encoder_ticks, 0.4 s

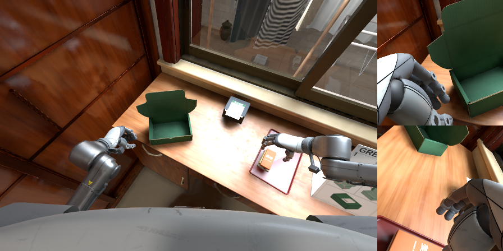R joints 22 81 -80 112 17 -6 36, 427 -367 114, 2 1 -100, 65 76 2, 83, tips 10 -2 134, 25 97 135, 7 97 135, -11 98 131. L joints -18 28 -20 128 6 -57 47, 440 257 154, 14 -32 -94, -98 -19 -8, 16, tips 16 -34 134, 25 -67 135, 7 -67 136, -11 -67 131. Torso joints 932. Base. Head 2 58. Camera 122 1 816, 53 2 -85, 4 -100 0
2304,2969,1143,3328,2244,1981,2458,83,10,-2,134,25,97,135,7,97,135,-11,98,131,1847,2364,1817,3506,2117,1405,2587,16,16,-34,134,25,-67,135,7,-67,136,-11,-67,131,932,0,0,2048,2071,2709

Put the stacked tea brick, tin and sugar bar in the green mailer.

2484,2987,932,3307,2284,2075,2400,74,10,7,135,25,93,135,7,95,135,-11,98,131,1845,2364,1817,3507,2117,1406,2587,16,15,-34,134,25,-67,135,7,-67,136,-11,-67,131,932,0,0,2048,2071,2709
